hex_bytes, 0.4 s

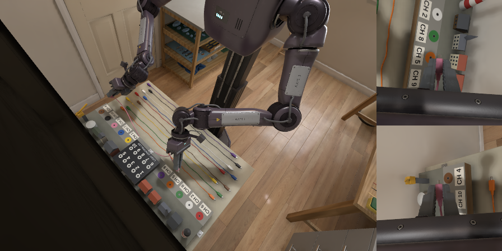R -319 701 615, -74 67 -7, 52 63 58, 11. L 26 700 256, -2 79 -62, -53 -53 -66, 11. Base. Camera 1661, 8 84 54, 99 -10 0

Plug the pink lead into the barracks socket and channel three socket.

65269B74986642ACA8FEE3929E86E86065422BBFFF800800800
